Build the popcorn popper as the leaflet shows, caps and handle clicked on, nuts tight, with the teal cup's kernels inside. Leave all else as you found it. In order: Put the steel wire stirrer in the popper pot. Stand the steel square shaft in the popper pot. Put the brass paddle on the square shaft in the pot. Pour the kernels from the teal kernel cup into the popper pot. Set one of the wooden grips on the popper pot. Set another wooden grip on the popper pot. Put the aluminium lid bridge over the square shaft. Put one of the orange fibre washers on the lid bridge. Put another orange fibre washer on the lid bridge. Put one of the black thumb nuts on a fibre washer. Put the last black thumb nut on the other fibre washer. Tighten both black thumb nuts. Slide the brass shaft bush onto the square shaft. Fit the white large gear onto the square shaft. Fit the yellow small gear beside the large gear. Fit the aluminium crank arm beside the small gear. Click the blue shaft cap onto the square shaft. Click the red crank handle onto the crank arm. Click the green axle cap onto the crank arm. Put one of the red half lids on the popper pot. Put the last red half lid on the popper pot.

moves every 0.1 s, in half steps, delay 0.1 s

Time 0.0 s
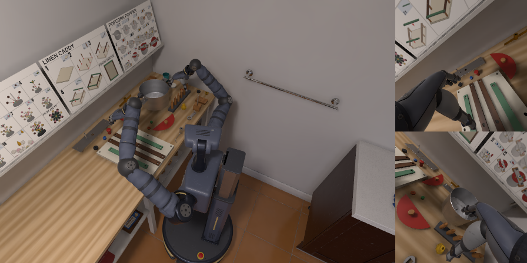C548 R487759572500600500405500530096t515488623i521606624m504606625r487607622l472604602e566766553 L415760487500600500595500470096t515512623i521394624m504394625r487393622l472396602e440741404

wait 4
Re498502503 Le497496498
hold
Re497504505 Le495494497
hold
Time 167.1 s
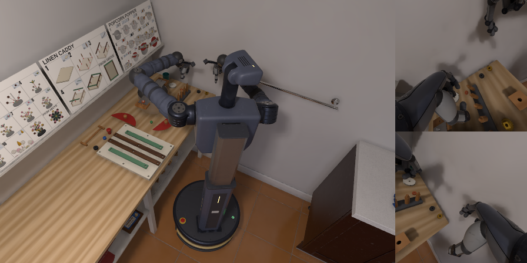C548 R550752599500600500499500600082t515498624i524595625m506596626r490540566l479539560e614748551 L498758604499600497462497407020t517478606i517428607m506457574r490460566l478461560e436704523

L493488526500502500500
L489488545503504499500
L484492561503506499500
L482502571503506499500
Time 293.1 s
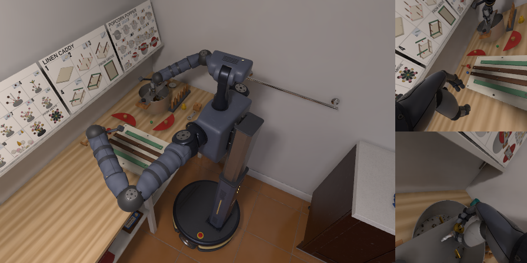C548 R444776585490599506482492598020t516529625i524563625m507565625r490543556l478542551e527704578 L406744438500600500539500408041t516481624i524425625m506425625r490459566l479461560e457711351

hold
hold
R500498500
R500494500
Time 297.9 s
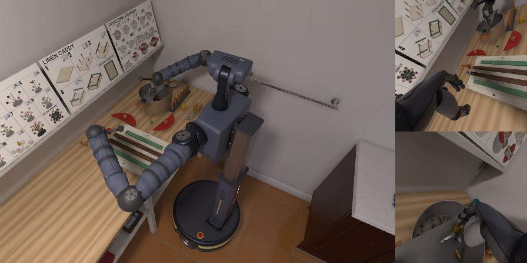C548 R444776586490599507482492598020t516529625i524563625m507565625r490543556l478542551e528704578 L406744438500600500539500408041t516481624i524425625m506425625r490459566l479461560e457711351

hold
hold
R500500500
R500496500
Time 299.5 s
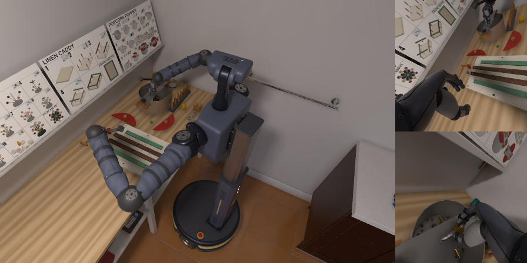C548 R444776585490599506482492598020t516529625i524563625m507565625r490543556l478542551e528703578 L406744438500600500539500408041t516481624i524425625m506425625r490459566l479461560e457711351

R497494501
R497498501
R497502501
R498506499
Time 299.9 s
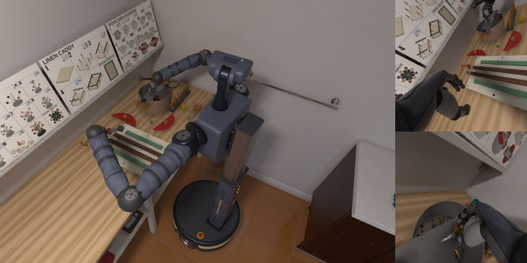C548 R444775585490599506482492598020t516529625i524563625m507565625r490543556l478542551e527703578 L406744438500600500539500408041t516481624i524425625m506425625r490459566l479461560e457711351

R500506500
hold
hold
hold
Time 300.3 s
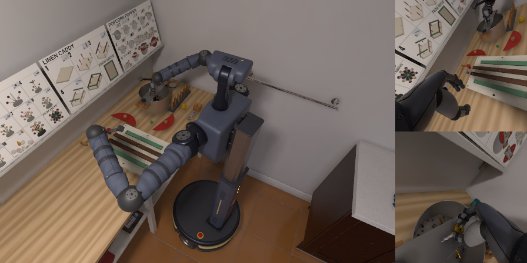C548 R444776585490599507482492598020t516529625i524563625m507565625r490543556l478542551e527704578 L406744438500600500539500408041t516481624i524425625m506425625r490459566l479461560e457711351

R500500500
R500496500
R500494500
R500494500
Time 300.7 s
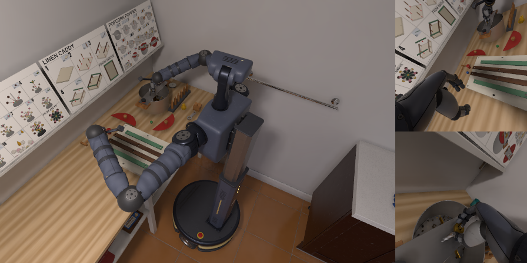C548 R444776585490599506482492598020t516529625i524563625m507565625r490543556l478542551e527704578 L406744438500600500539500408041t516481624i524425625m506425625r490459566l479461560e457711351

R501498498
R501502498
R501506498
R500506500
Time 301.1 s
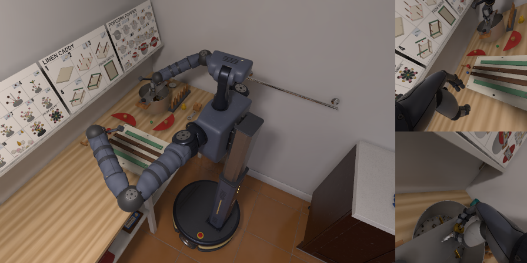C548 R444776585490599506482492598020t516529625i524563625m507565625r490543556l478542551e527704578 L406744438500600500539500408041t516481624i524425625m506425625r490459566l479461560e457711351

hold
hold
R500500500
R500496500
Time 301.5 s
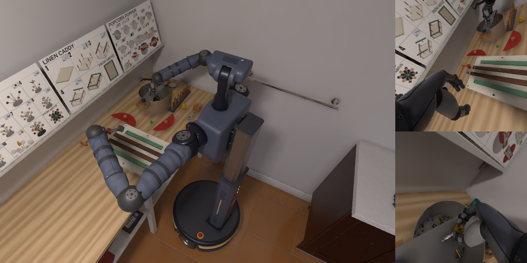C548 R444776585490599506482492598020t516529625i524563625m507565625r490543556l478542551e527704578 L406744438500600500539500408041t516481624i524425625m506425625r490459566l479461560e457711351

R502494501
R502494504
R502498504
R502502504
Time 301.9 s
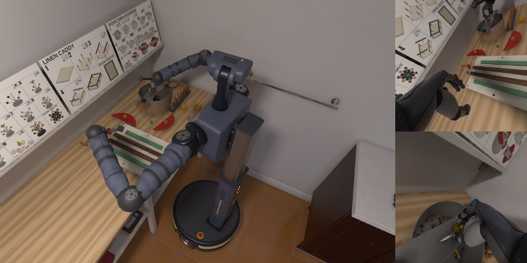C548 R444775586490599506482492598020t516529625i524563625m507565625r490543556l478542551e528704578 L406744438500600500539500408041t516481624i524425625m506425625r490459566l479461560e457711351

R502506504
R501506503
R502504501
hold
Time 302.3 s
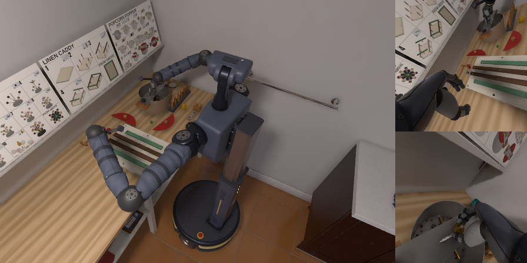C548 R444776586490599507482492598020t516529625i524563625m507565625r490543556l478542551e528704578 L406744438500600500539500408041t516481624i524425625m506425625r490459566l479461560e457711351

hold
hold
hold
R500500500
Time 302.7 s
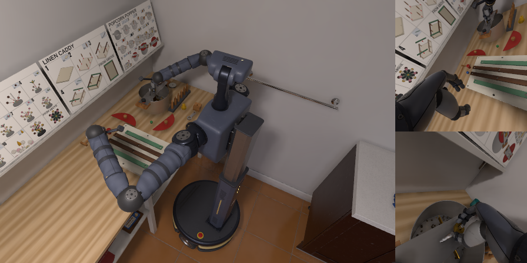C548 R444776586490599507482492598020t516529625i524563625m507565625r490543556l478542551e528704578 L406744438500600500539500408041t516481624i524425625m506425625r490459566l479461560e457711351

R500496500
R500494500
R497494501
R497498501
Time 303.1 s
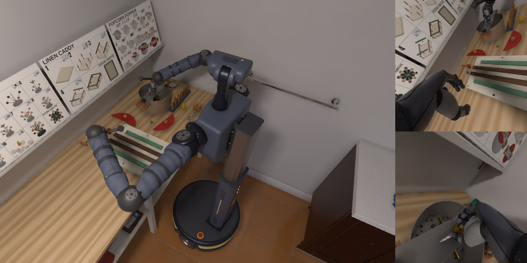C548 R444775586490599506482492598020t516529625i524563625m507565625r490543556l478542551e528704578 L406744438500600500539500408041t516481624i524425625m506425625r490459566l479461560e457711351

R497502501
R498504499
R500506500
hold
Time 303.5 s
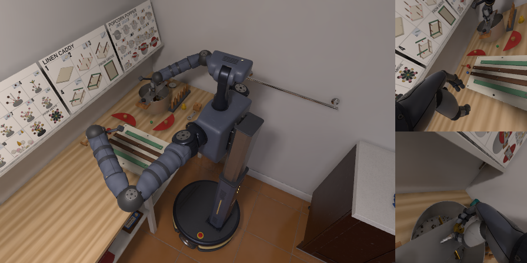C548 R444776586490599506482492598020t516529625i524563625m507565625r490543556l478542551e528704578 L406744438500600500539500408041t516481624i524425625m506425625r490459566l479461560e457711351

hold
hold
hold
hold
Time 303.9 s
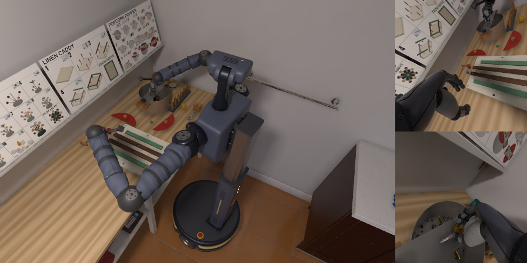C548 R444776586490599507482492598020t516529625i524563625m507565625r490543556l478542551e528704578 L406744438500600500539500408041t516481624i524425625m506425625r490459566l479461560e457711351

R500500500
R500498500
R501496498
hold
R500498496
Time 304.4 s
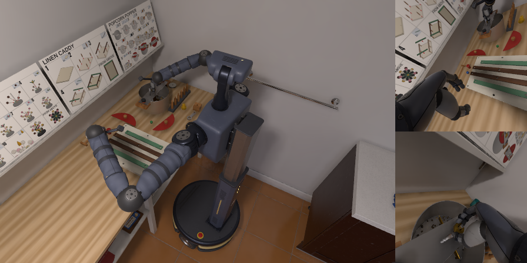C548 R444776586490599506482492598020t516529625i524563625m507565625r490543556l478542551e528704578 L406744438500600500539500408041t516481624i524425625m506425625r490459566l479461560e457711351

R500502496e495496497
R501504498e495496497
R500506500
hold
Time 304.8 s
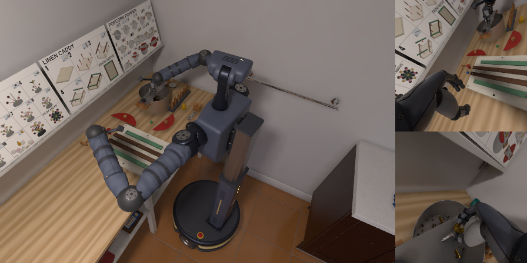C548 R444776585490599507482492598020t516529625i524563625m507565625r490543556l478542551e527704578 L406744438500600500539500408041t516481624i524425625m506425625r490459566l479461560e457711351

hold
hold
R500502500
R500500500t501518495i499492498m499491497
Rt500506498i500497499m500497499
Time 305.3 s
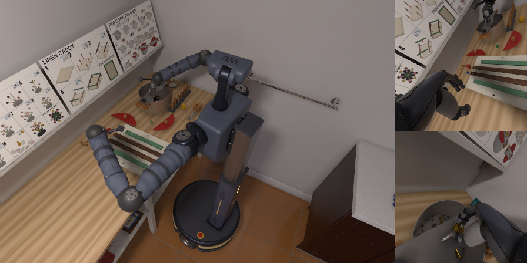C548 R444776585490599506482492598020t516529625i524563626m507565625r490543556l478542551e527704578 L406744438500600500539500408041t516481624i524425625m506425625r490459566l479461560e457711351

Rt500499500i500501500m500501500
Rt500498500i500502500m500502500
Rt500497500i499503500m500503500
Rt500496500i499504500m500503500
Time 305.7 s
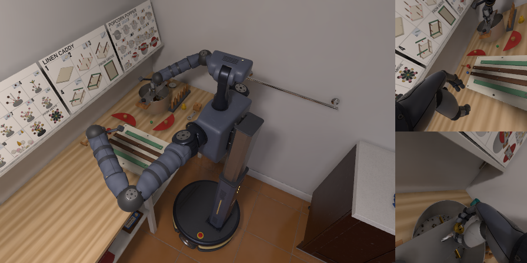C548 R444776585490599506482492598025t516527625i524566626m507568626r490543556l478542551e527704578 L406744438500600500539500408041t516481624i524425625m506425625r490459566l479461560e457711351

Rt500491500i500508500m500507500r500500503l500498504
Rt500491500m500505500r500499504l500499503
Rt500492500r500498507l501498505
Rt499494500r500499504l501500503
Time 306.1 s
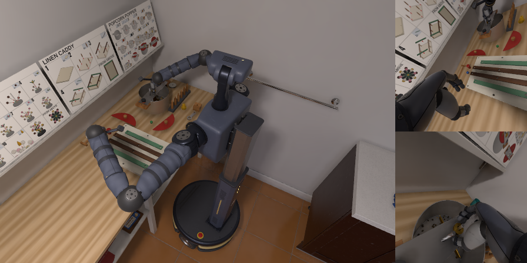C548 R444776585490599506482492598040t515519624i524574626m507574626r490541560l478540555e527704578 L406744438500600500539500408041t516481624i524425625m506425625r490459566l479461560e457711351

Rt499496500r500501503l500500503
Rt499498500r500500502l500500502
Rr500500502
Rl501500501
Rt499500500r500500501l501500501
R502498501t500501500r500499501
R502486504
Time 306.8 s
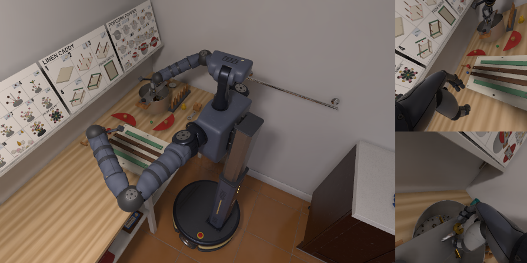C548 R444776585490599506482492598042t515517624i524574626m507574626r490541565l479540559e527704578 L406744438500600500539500408041t516481624i524425625m506425625r490459566l479461560e457711351

R503470507t500497500i500505499m500505499r500499501l500499501
R507452516498502499500t500489500i500513499m500513499
R514446530499504497500t500486500i500515500m500516500
R526460553499508497500t500489500e528480512
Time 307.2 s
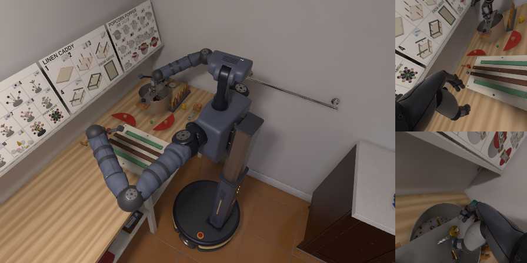C548 R445769588491599506483492598057t515511624i524583625m507583625r490540566l478539560e531700579 L406744438500600500539500408041t516481624i524425625m506425625r490459566l479461560e457711351

R536480571498510496500e534488517
R543494590498512496500e540498520
R546498597498514496500e538504519
R549500600498514496500e532508517
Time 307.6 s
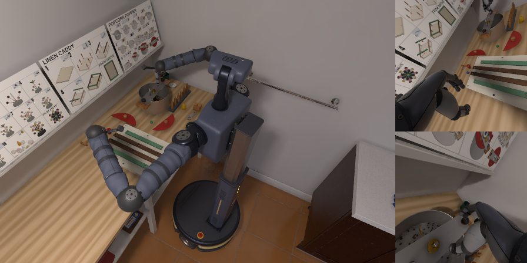C548 R453765604494600505490494599073t515503624i524590626m507591626r490540566l478539560e538699583 L406744438500600500539500408041t516481624i524425625m506425625r490459566l479461560e457711351

R548500598498514496500e533510515
R547502595498514496500e523510512
R544508593498514496500e516512508
R540526583499512497500e507520507
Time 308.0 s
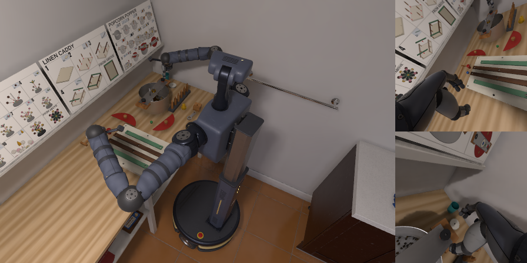C548 R462765622497600504499496600073t515503624i524590626m507591626r490540566l478539560e543700585 L406744438500600500539500408041t516481624i524425625m506425625r490459566l479461560e457711351

R536550571499510497500
R528572557499508497500
R522584544498508499500
R514584530
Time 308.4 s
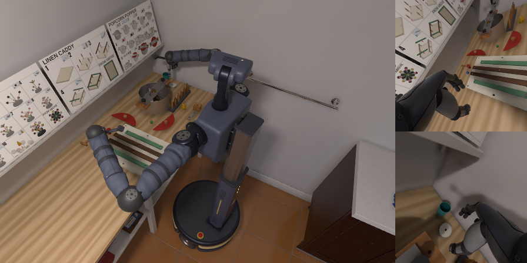C548 R470775638499600502507498600073t515503624i524590626m507591626r490540566l478539560e543707586 L406744438500600500539500408041t516481624i524425625m506425625r490459566l479461560e457711351

R510576522
R506562513503502499500e483534494
R505550508e484522492
R501536503
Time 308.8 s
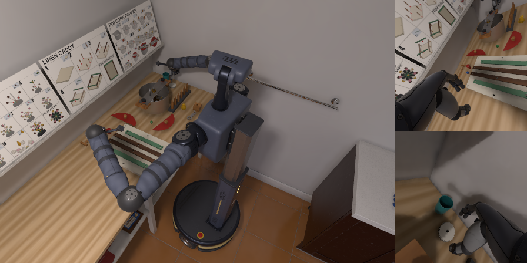C548 R472792643500600502510498599073t515503624i524590626m507591626r490540566l478539560e539717585 L406744438500600500539500408041t516481624i524425625m506425625r490459566l479461560e457711351

R502524501
R500510500
hold
hold
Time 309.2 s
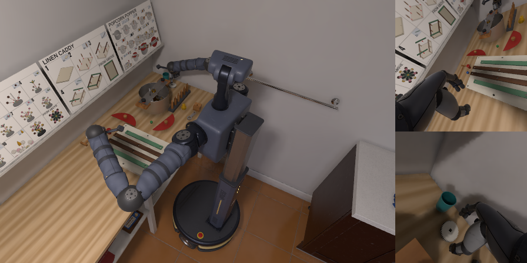C548 R473797644500600502510498599073t515503624i524590626m507591626r490540566l478539560e539719584 L406744438500600500539500408041t516481624i524425625m506425625r490459566l479461560e457711351

hold
R500500500 L500500500
R500502500
R499510502
R498520503498500499500
R497532505
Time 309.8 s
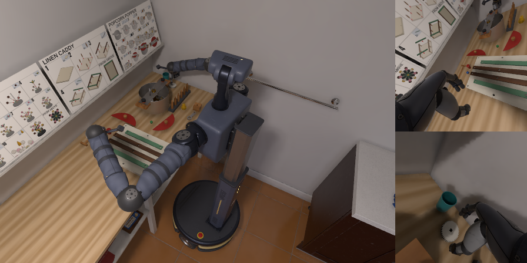C548 R473798644500600502510498599073t515503624i524590626m507591626r490540566l478539560e537721584 L406744438500600500539500408041t516481624i524425625m506425625r490459566l479461560e457711351

R500540504
R501540503
R500534500t500504500i500497500m500496500
R500522500t500506500i500498500m499498499
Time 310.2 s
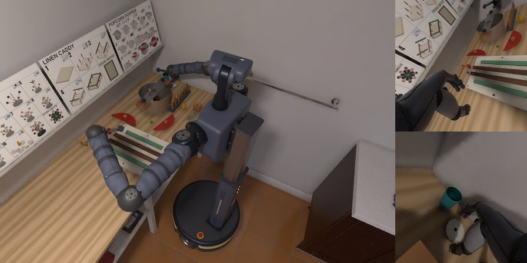C548 R472806645500600502510498599073t515503624i524590626m507591626r490540566l478539560e535727582 L406744438500600500539500408041t516481624i524425625m506425625r490459566l479461560e457711351

R500514500t500503500i500498500m500497500
Rm500499500
hold
hold
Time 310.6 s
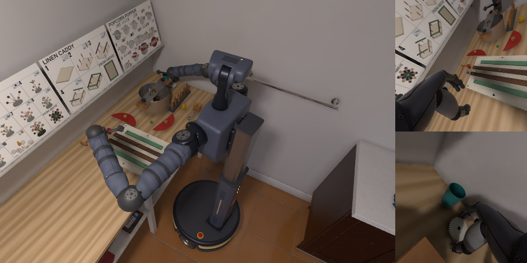C548 R472809644500600502510498599066t515507624i524588626m506587625r490540566l478539560e534728581 L406744438500600500539500408041t516481624i524425625m506425625r490459566l479461560e457711351

Rt500505500i500495500m500495500
hold
R500500500t500505500i500495500m500495500
Rt500504500i500495500m500495500
Rt500504500i500495500m500495500
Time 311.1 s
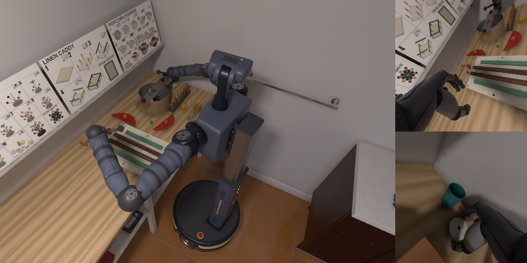C548 R472809644500600502510498599057t515511624i524583626m506583625r490540566l478539560e534728581 L406744438500600500539500408041t516481624i524425625m506425625r490459566l479461560e457711351

Rt500499500i500499500m500501500
Rt501508500i499498500m500497500r500500499l500501499
Rt501516498i499494499m500493498r500500497l501500497
Rt501522497i499491499m500490498l501501497
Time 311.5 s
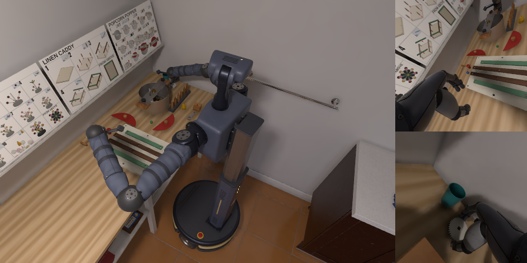C548 R472809644500600502510498599055t515511624i524581626m506581626r490540566l478539559e534728581 L406744438500600500539500408041t516481624i524425625m506425625r490459566l479461560e457711351

Rt501520497i499490499r500500497
Rt501521497i499489499m500488498r500500497l501501498
Rl500500498
Rr500500497l500500498
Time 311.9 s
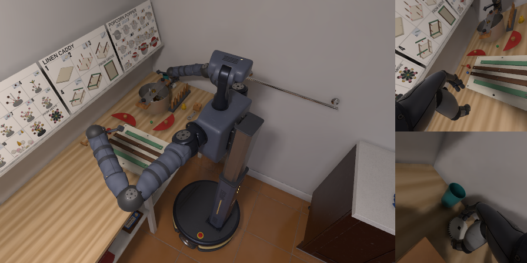C548 R472809644500600502510498599052t515513624i524580625m507580625r490540562l479540556e534728581 L406744438500600500539500408041t516481624i524425625m506425625r490459566l479461560e457711351

hold
Rr500501497l500501498
R500492500
R500478500
R498456499r500501498l500501498
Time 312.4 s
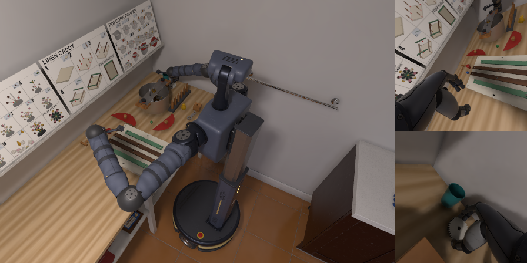C548 R472808644500600502510498599052t515513624i524579625m507580626r490541558l478541553e534728581 L406744438500600500539500408041t516481624i524425625m506425625r490459566l479461560e457711351

R499438494499496502500
R496420491499492502500e525442520
R493408484500488500500r500502499
R489400477500484500500
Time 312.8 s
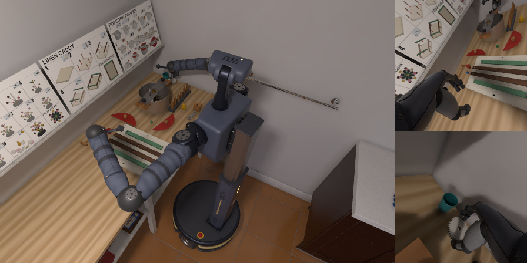C548 R471791643500600502505498600052t515513624i524579625m507580626r490542556l478542551e540716585 L406744438500600500539500408041t516481624i524425625m506425625r490459566l479461560e457711351

R488398474498480499500
R485410467498474499500
R482428461500470500500e527454505
R481446455500466500500
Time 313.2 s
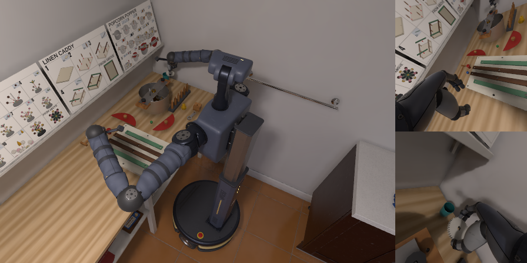C548 R468772635500600502486498599052t515513624i524579625m507580626r490543556l478542551e548705587 L406744438500600500539500408041t516481624i524425625m506425625r490459566l479461560e457711351

R477454453498464499500
R476466452498462499500
R477480453500462500500
R480492452500464500500
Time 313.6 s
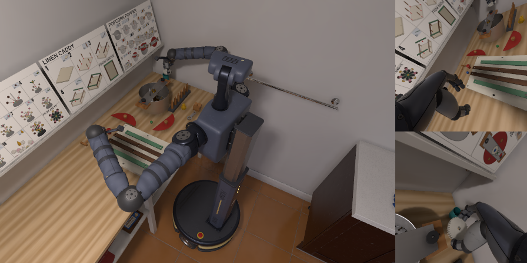C548 R463764625500600502460498592052t515513624i524579625m507580626r490543556l478542551e552701588 L406744438500600500539500408041t516481624i524425625m506425625r490459566l479461560e457711351

R478496451499464502500
R476496452499462502500e509494501
R477498453500462500500
R477496450500464500500
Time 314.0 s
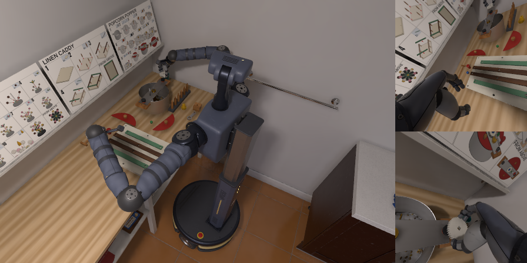C548 R458764615499600502436498577052t515513624i524579625m507580626r490543556l478542551e554700588 L406744438500600500539500408041t516481624i524425625m506425625r490459566l479461560e457711351

R478496451498464499500
R478496451498462499500
R478498451499462502500
R477500450499464502500t500522497
